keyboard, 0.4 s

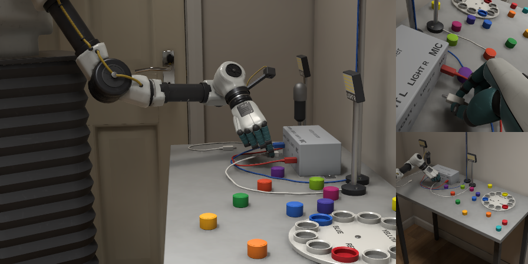R 170 338 1377, 39 92 1, 4 -1 -100, 2, tips 16 35 124, 16 58 125, 7 45 63, -10 43 56, -22 42 51. Base. Camera 1202, -1 20 98, 100 3 0

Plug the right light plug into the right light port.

> d19 f2 w1 x2 thumb 0 1 0
